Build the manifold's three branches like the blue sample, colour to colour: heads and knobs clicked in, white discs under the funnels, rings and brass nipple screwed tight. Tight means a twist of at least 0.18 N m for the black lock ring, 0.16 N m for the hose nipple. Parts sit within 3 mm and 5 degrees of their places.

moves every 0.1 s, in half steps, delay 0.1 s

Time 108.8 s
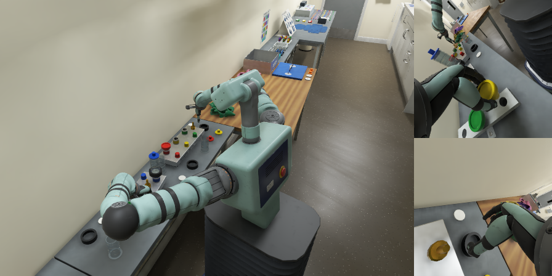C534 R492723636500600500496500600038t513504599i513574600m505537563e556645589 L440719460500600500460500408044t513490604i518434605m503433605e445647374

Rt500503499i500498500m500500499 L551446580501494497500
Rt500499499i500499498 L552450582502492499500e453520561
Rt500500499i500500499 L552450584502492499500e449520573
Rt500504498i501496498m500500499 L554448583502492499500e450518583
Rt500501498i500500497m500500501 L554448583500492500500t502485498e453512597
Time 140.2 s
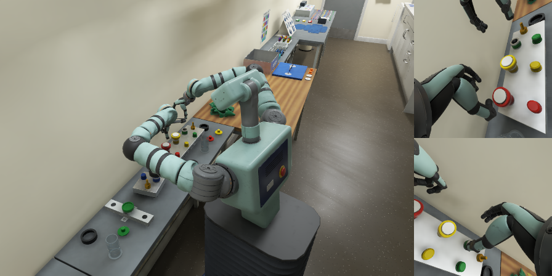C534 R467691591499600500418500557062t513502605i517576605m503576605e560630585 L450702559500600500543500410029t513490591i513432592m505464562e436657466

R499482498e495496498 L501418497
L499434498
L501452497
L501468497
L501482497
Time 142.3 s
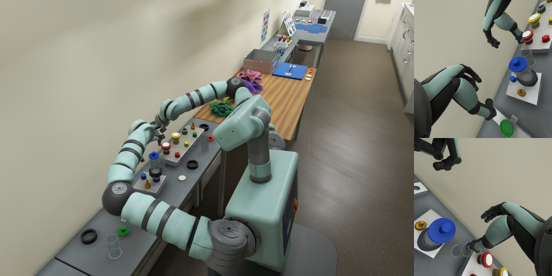C534 R440687521500600500407499536062t513502605i517576605m503576605e532628537 L430683485500600500563500422029t513489591i513432592m505464562e440646395

hold
R503496497
hold
hold
hold
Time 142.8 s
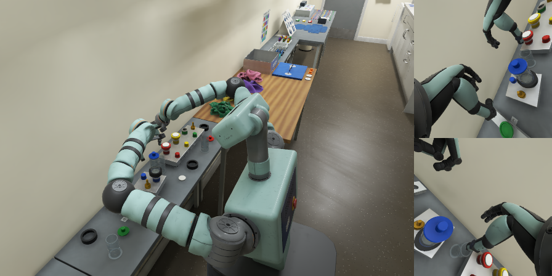C534 R440688522499600500407500536062t513502605i517576605m503576605e532628537 L431683487500600500563500422029t513489591i513432592m505464562e440646394

hold
hold
hold
hold
hold
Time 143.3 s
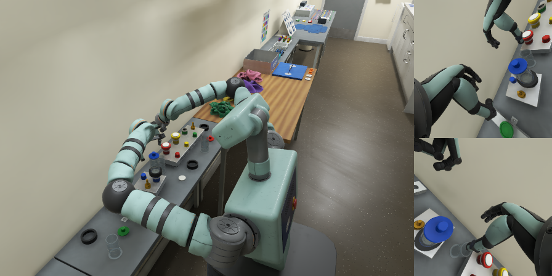C534 R440688523499600500407500536062t513502605i517576605m503576605e532628537 L431683487500600500563500422029t513489591i513432592m505464562e440646394

hold
hold
R494488477500498500500 L492494477
R486476452500496500500 L480492454
R476464430502496499500 L469488428
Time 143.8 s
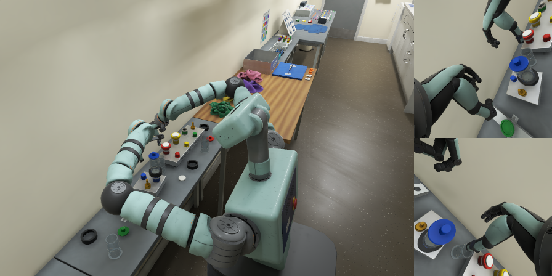C534 R439687519499600499406500535062t513502605i517576605m503576605e531628536 L429683484500600500563500422029t513489591i513432592m505464562e440645393

R471460415500494500500 L461486412
R470466407500492500500 L459486406
R468480407500492500500 L460486408
R469506411500492500500e441494451 L460486410
R471532417501492502500 L459486411
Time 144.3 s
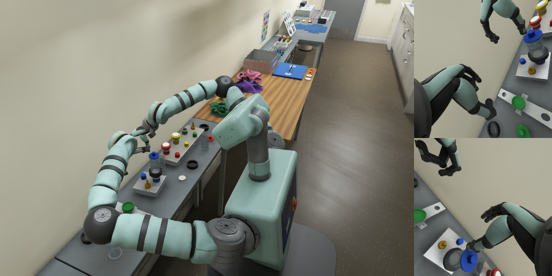C534 R431680496500600500404500529062t513502605i517576605m503576605e519623527 L418680461499600500563501422029t513489591i513432592m505464562e436646371

R476552426501492502500 L459486411
R480568437500492500500 L460486408
R482576443498492501500 L460486410
R483578445498494501500 L459486411
R484578446500494500500 L459486411
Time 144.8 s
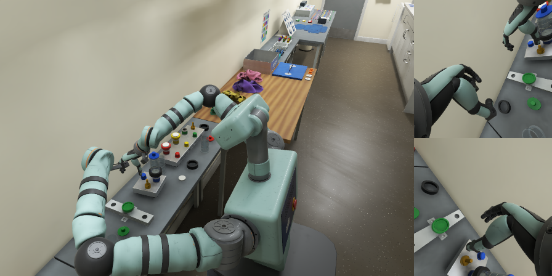C534 R424698477500600500403500522062t513502605i517576605m503576605e505628516 L407677436500600500563500422029t513489591i513432592m505464562e438647348

R483576451501494502500 L460486410
R486570454499494503500 L462486414
R489560463498494501500 L464486419
R494544477500496500500e480532479 L471488434
R498528488e486522484 L479488450
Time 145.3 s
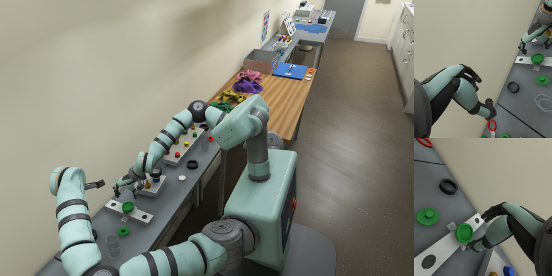C534 R419717465501600500401501517062t513502605i517576605m503576605e494641508 L395674412500600500563500422029t513489591i513432592m505464562e445647332

R502512495e493512492 L487492469
L494494483
L500496494
hold
hold
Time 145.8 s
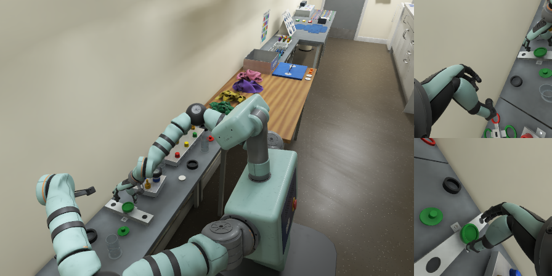C534 R419720464500600500401500517062t513502605i517576605m503576605e492643505 L392673405500600500563500422029t513489591i513432592m505464562e447647328

hold
hold
R503496503 L505496502
L506496504
R505498502
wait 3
R503516501
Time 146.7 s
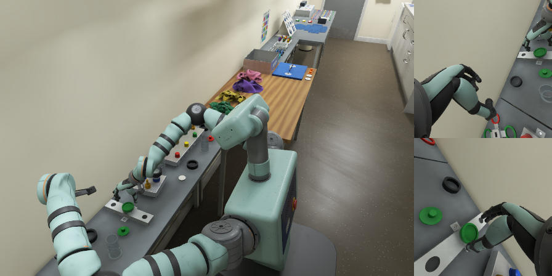C534 R419720464500600500401500517062t513502605i517576605m503576605e492643506 L393673406500600500563500422029t513489591i513432592m505464562e447647328

R503534501499500503500
R503538501
R504532501i500498500m500497500
R504522501t500502500i500496500m500495500
R504510501
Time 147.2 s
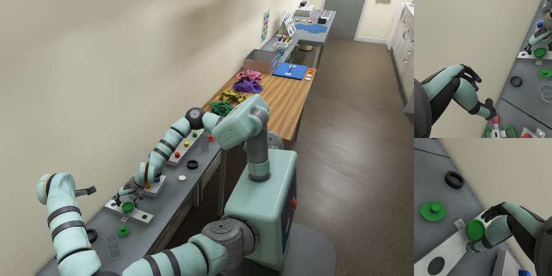C534 R419728464499600500401499517061t513502605i517576605m503576605e491649506 L393673406500600500563500422029t513489591i513432592m505464562e447647328

Ri500496500m500495500
R503498501t500502500i500496500m500495500
Ri500496500m500495500
Ri500496500m500495500
Rt500502500i500495500m500495500
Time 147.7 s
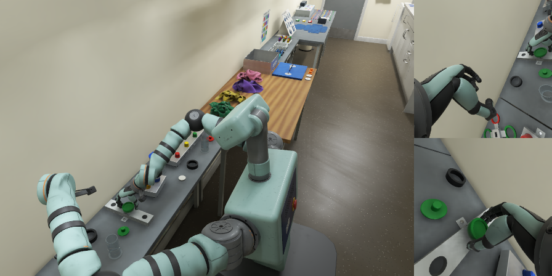C534 R419730464499600500401499517052t513504605i517570605m503568606e491650506 L393673405500600500563500422029t513489591i513432592m505464562e447647328

Ri500495500m500500499
Ri500498500m500501500
Rt500502500i500501500
Rt500502499
Rt500502500
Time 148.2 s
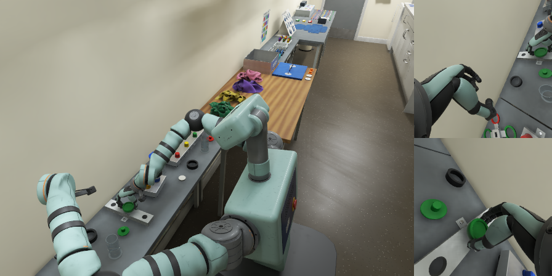C534 R419730464499600500401499517048t513506605i517567606m503567605e491650506 L393673405500600500563500422029t513489591i513432592m505464562e447647328

Rt500504500
Rt500505500
Rt500501500m500499500
Rt500505499i500495499m500497499
R503482501t500510499i500492499m500495499
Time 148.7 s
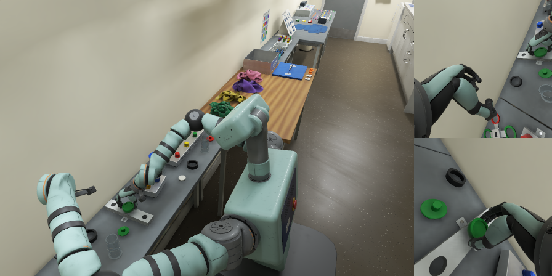C534 R419730464499600500401499517046t513509605i517568606m503568606e491650506 L393673405500600500563500422029t513489591i513432592m505464562e447647328

R503454501t501513499i500491499m500494499
R508430510
R514416529500502500500t501515498i500490499m500494499e526442521
R520412546500504500500
R526412557499506498500
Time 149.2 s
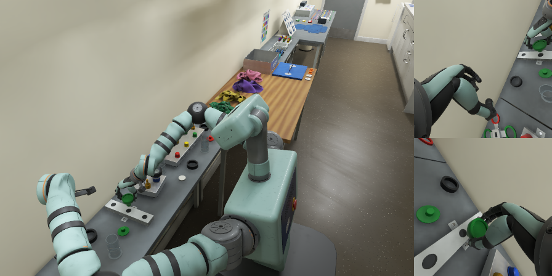C534 R420717467499600500402499518044t513510605i518566605m503566605e495641509 L393673405500600500563500422029t513489591i513432592m505464562e447647328

R526412563499506498500
R526410563500506500500
R526410563502506499500
R526410563501506497500
R527414565499506498500
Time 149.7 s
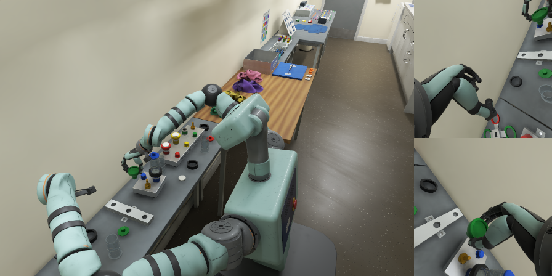C534 R426694483499600500403499523043t513510604i518566605m503566605e509627520 L393673406500600500563500422029t513489591i513432592m505464562e447647328

R529420571500506500500
R532430580500506500500
R535444588502506499500e555490532
R537460595502506499500e555498532
R540478598499506498500e554510534
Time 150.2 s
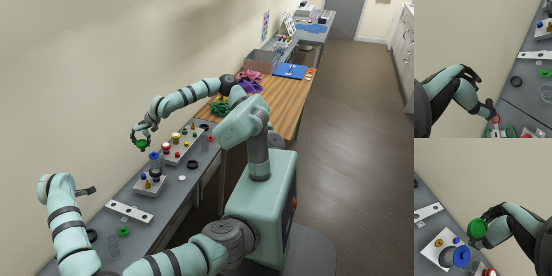C534 R434674504499600500404500528043t513510604i518566605m503566605e525621529 L393673406500600500563500422029t513489591i513432592m505464562e447647328

R540488598499506498500
R539494601500506500500
R541498600500506500500
R541496600502506499500
R541498600502506499500
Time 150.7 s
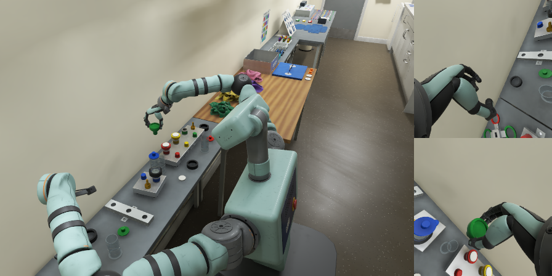C534 R444671532500600499406500533043t513510604i518566605m503566605e540626539 L393673406500600500563500422029t513489591i513432592m505464562e447647328

R539498601500506500500e532514514
R538498599500506500500
R540502598502506499500
R540514596502506499500
R537526595500508500500
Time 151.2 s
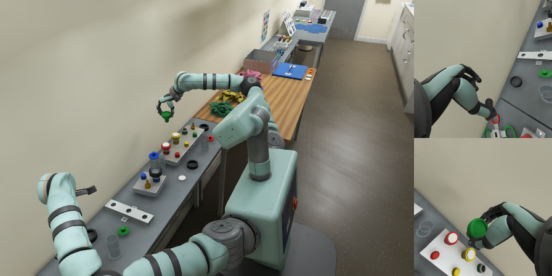C534 R455672560500600499408500538043t513510604i518566605m503566605e550630543 L393673406500600500563500422029t513489591i513432592m505464562e447647328

R535540589500508500500
R534552581502506499500
R531560578502506499500
R530566574501506502500
R529570571501506502500e484530508
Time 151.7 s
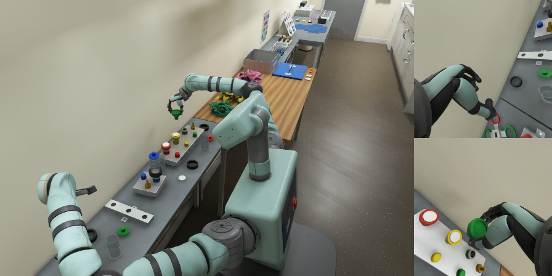C534 R464685584501600499410501544043t513510604i518566605m503566605e553638546 L393673406500600500563500422029t513489591i513432592m505464562e447647328

R531572570502506499500
R527566565502506499500
R524562557502506499500
R516552541
R509538520
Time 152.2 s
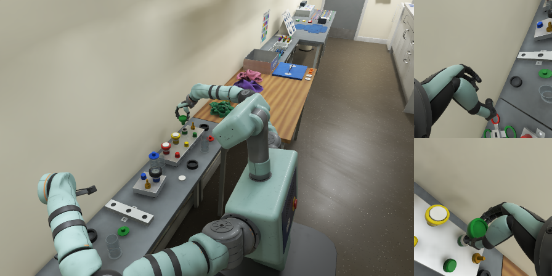C534 R471704603501600499413501548043t513510604i518566605m503566605e548648548 L393673406500600500563500422029t513489591i513432592m505464562e447647328

R505522507
hold
hold
hold
hold
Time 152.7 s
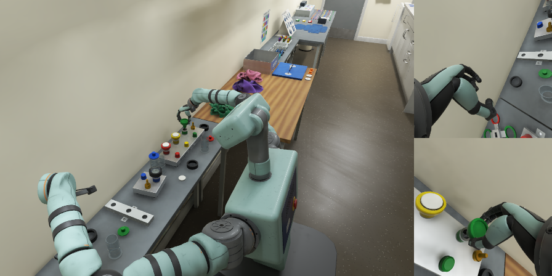C534 R472711607501600500413501549043t513510604i518566605m503566605e546652549 L393673406500600500563500422029t513489591i513432592m505464562e447647328

hold
hold
R500496494
hold
Ri499490499m501494499
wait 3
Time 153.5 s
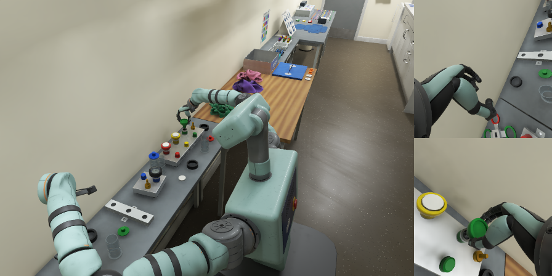C534 R472711606501600500413501549043t513510604i518566606m503566605e547652549 L393673406500600500563500422029t513489591i513432592m505464562e447647328

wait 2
R501508497
R501518497
R501518497
R503514497
R503506497
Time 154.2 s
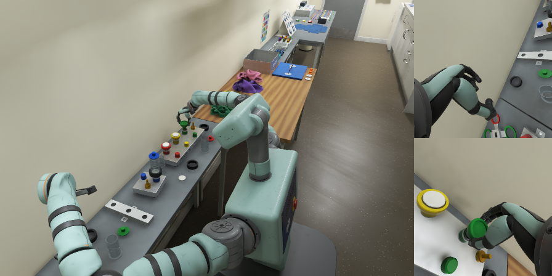C534 R472714606501600500413501549043t513510604i518566606m503566605e546654549 L393673406500600500563500422029t513489591i513432592m505464562e447647328

hold
hold
R501500497t502529493i499481495m501489497
R501502497t505547481i499469489m501482494
R503508497t507556470i500461483m501478492
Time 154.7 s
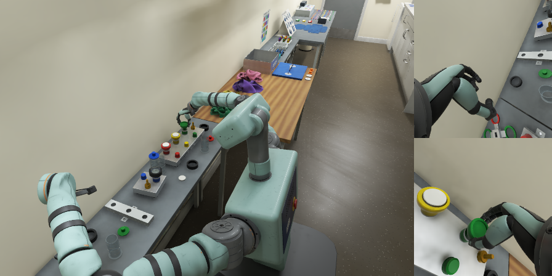C534 R471715606501600500413500549042t513510604i517565605m504566605e546654549 L393673406500600500563500422029t513489591i513432592m505464562e447647328

R503514497
R502518499t507556468i502460482m501476491
R502524499i501460482
R502522499
R504526499
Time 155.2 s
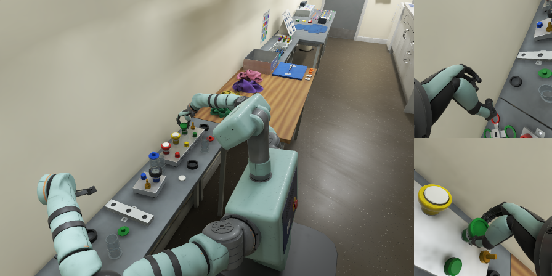C534 R472718606500600500413500549041t514512605i517565605m505565605e545656549 L393673405500600500563500422029t513489591i513432592m505464562e447647328

R503532501
R503534501497500499500
R503534501
R503534501
Rm499477492
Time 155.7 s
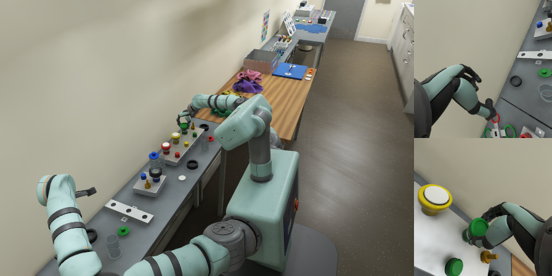C534 R471718606499600500413499550041t513511604i518565605m505565605e544657549 L393673405500600500563500422029t513489591i513432592m505464562e447647329

hold
hold
R504536501
R504540501
hold
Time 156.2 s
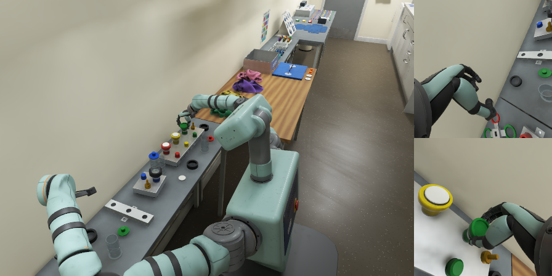C534 R471718606499600500413499550040t513511604i517565605m502565604e544658549 L393673405500600500563500422029t513489591i513432592m505464562e447647329

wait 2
R505540502 L501496508
R505544502
hold
Rt507555466i499462482m502477492
Rt506545469i499468483m502479493
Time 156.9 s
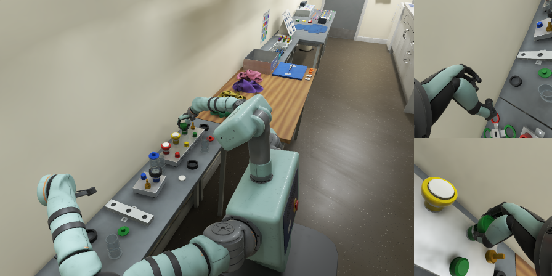C534 R471723606500600500413500549019t515524602i518555603m502558603e544659549 L393673405500600500563500422029t513489591i513432592m505464562e447647329

hold
R504512501t506545470i499469484m502480493
R503504497t503535483i499479492m501489497
R502496495t499506499i499503501m501506501
Rt498482502i500520502m500517501
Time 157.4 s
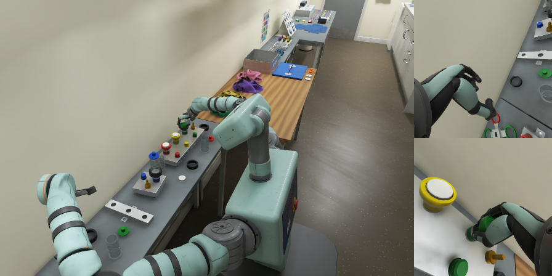C534 R471722606500600500413499549019t515524602i518554603m502557604e545659549 L393673405500600500563500422029t513489591i513432592m505464562e447647329

R503496497t498477502i502523502m501520502
Rt498475501i501521500m501515501
Rt499487500i500508500m501506500
Rt500498500i500501500m500501500
Ri500498500m500499500
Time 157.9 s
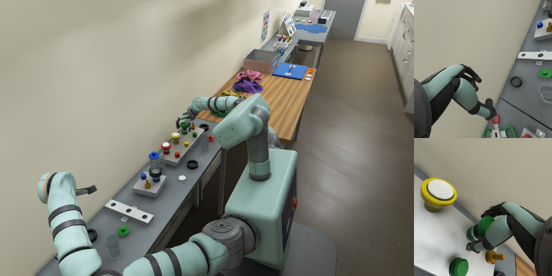C534 R471722605500600500413500549064t513500604i518578605m504576606e545658549 L393673406500600500563500422029t513489591i513432592m505464562e447647328

R501494497t500503500i500498500
R502486499e490492497
R503478503
R503476501
R504480499
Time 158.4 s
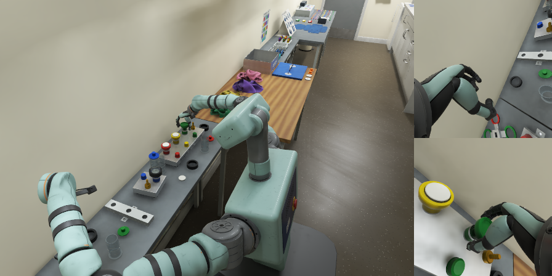C534 R471719606500600500413501549060t513503604i518576605m504576606e545656549 L393673406500600500563500422029t513489591i513432592m505464562e447647328

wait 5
R501498497
hold
hold
hold
hold
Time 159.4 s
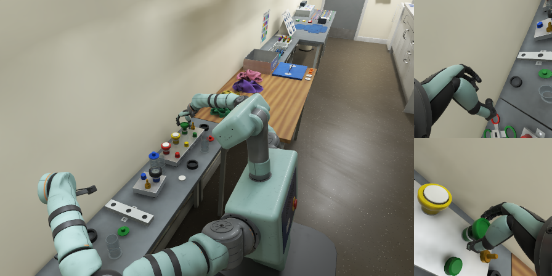C534 R472718606500600500413501549060t513503604i518576605m504576606e545655549 L393673406500600500563500422029t513489591i513432592m505464562e447647328

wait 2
R504480499
R506464500
R504462501
R503468501
R503482501
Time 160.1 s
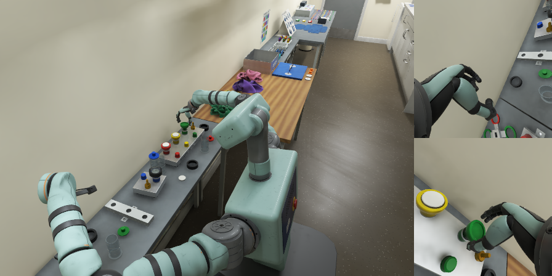C534 R472712607500600500413500549060t513503604i518576605m504576606e546653549 L393673406500600500563500422029t513489591i513432592m505464562e447647328

hold
hold
Rt500503500i500498500m500497500
Rt500509500i500492500m500492500
R503494497t500512500i500489500m500488500
Rt500512500i500489500m500488500
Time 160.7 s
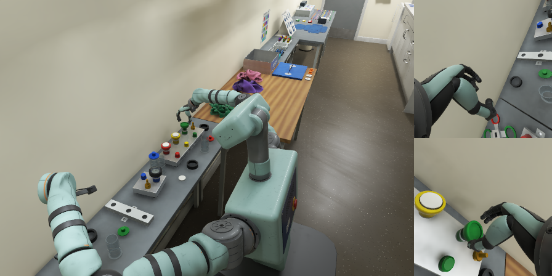C534 R472711607500600499413501549050t513508604i518571606m504571606e546653549 L393673406500600500563500422029t513489591i513432592m505464562e447647328

Rt500511500i500489500m500489500
Rt501513498i500491499m500495499
Rt500499500i500498500m500498500
Rt500501500i500498500m500498500
Rt501514496i500489497m500493498
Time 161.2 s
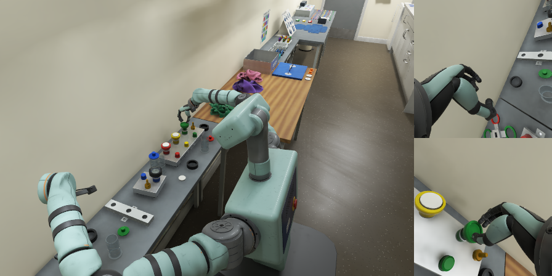C534 R472711607500600500413501549026t513521604i518559605m504559605e546652549 L393673406500600500563500422029t513489591i513432592m505464562e447647328

Rt500500501i500498500m500499500
Rt501509498i500494499m500497499
R501498497t499493502i500505502m500503501
Ri500504501
R501498497
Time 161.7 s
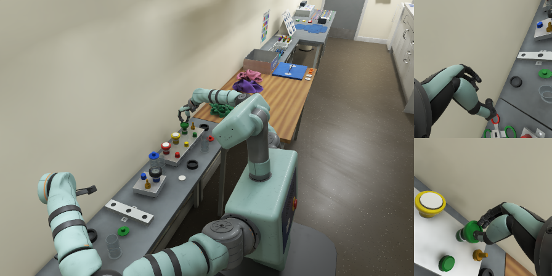C534 R472711607500600499413501549017t513526604i518554605m504556605e546652549 L393673406500600500563500422029t513489591i513432592m505464562e447647328

R501500497
hold
R503498497
R503498497
R501500497
R501500497
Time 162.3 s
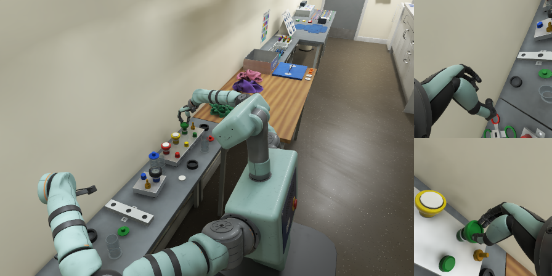C534 R472712607500600500413501549024t512521605i518558606m504558605e546653549 L393673406500600500563500422029t513489591i513432592m505464562e447647328

R501500497
R503502497
R502504495
R502506495
R501508496
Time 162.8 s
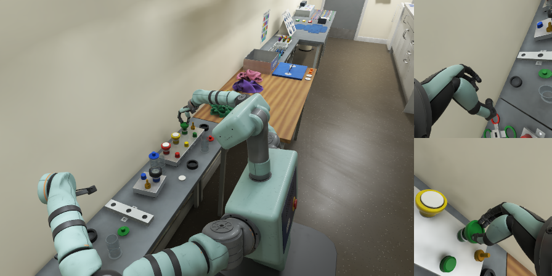C534 R472713607500600500413500549024t512521605i518558606m504558605e546653549 L393673406500600500563500422029t513489591i513432592m505464562e447647328

R501510496
R502508495
R503506497
Rt500500499
hold
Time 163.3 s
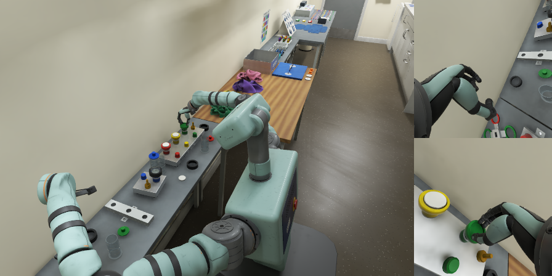C534 R472714606500600500413500549024t513521605i518558606m504558605e546653549 L393673406500600500563500422029t513489591i513432592m505464562e447647328

Ri500499499
hold
R504506501m499500500
R504508501t500504500i500497500m500498500
R505514502t501513497i500492498m500496499
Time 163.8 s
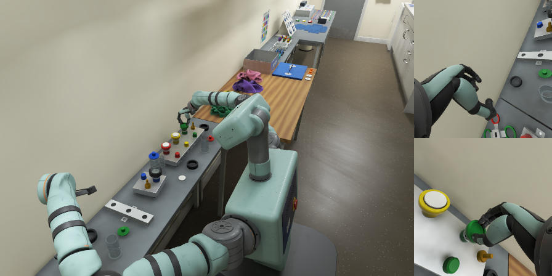C534 R472714606500600500413500549023t513521604i518557605m504557605e546654549 L393673406500600500563500422029t513489591i513432592m505464562e447647328

R503518503t502522493i499486496m500493498
R503522503t502521493
R503514503t501508498i500497499m500499500
Rt498483505i501513504m500509503
Ri501516505m500511504
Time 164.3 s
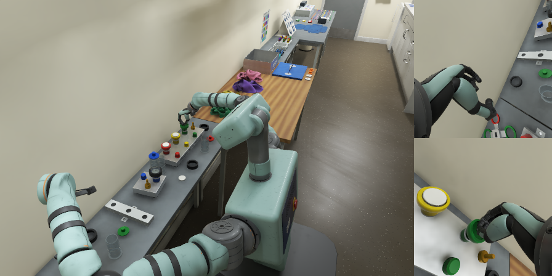C534 R472716606500600500413500549000t514538599i517546601m504549602e546655549 L393673406500600500563500422029t513489591i513432592m505464562e447647329

Rt499483505i501517505m500512505
Rt499483504i501515503m500510503
R501518502t499483504i500514502m499510503
R503524501t499481503
R503530503t498479503i500512501m499511503
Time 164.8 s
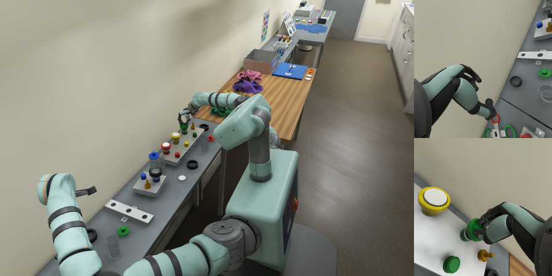C534 R472715606499600500413500549012t514531602i518556605m504555604e546655549 L393673405500600500563500422029t513489591i513432592m505464562e447647329

R503534503t499477503
Rt499475503i501513501m499512503
Rt499473503
R502532506t499471503m499513503
Rt499470503i501514502m499514504
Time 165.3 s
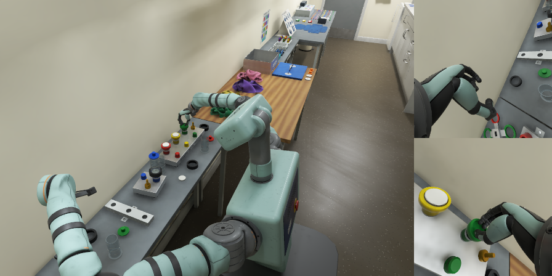C534 R472716606499600500413499550012t513530602i517556605m504554604e545656549 L393673405500600500563500422029t513489591i513432592m505464562e447647329

Rt499470502m499515504
R503522503i501516502m499517504
R503514501t500470502i501517502m499518504
R502504499t500469501i501518502m499519504
R499496498t500469501m499519504
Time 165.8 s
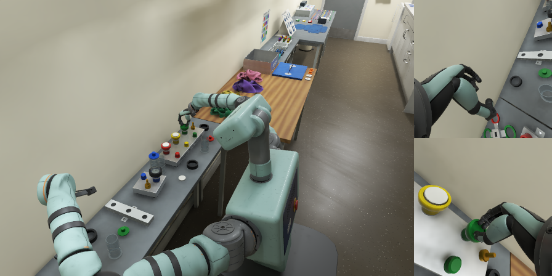C534 R472716606500600500413500550016t513526604i517555605m504555604e545656549 L393673405500600500563500422029t513489591i513432592m505464562e447647329

R501490497t500468499i502520501m499519503
R503490497i501522499m499521501
R501490497t500500499i500506498m500514498
R503490497t500505501i499503499m501505498
R503490497t500506501i499499500m501498498
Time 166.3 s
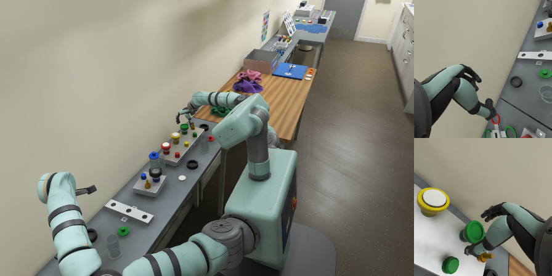C534 R472715606500600500413501549069t513497604i519578605m503580606e546654549 L393673406500600500563500422029t513489591i513432592m505464562e447647328

R503492497i499500500m501496499
R501494497t500502500i500499500
R501494497i500499500
hold
R501494497
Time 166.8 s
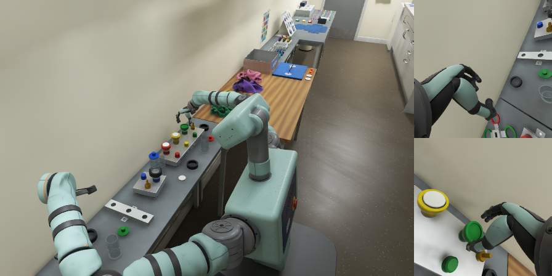C534 R472713606500600500413501549062t513502604i518577605m504577605e547654549 L393673406500600500563500422029t513489591i513432592m505464562e447647328

R501494497
R501494497
hold
R501510497
R501524497
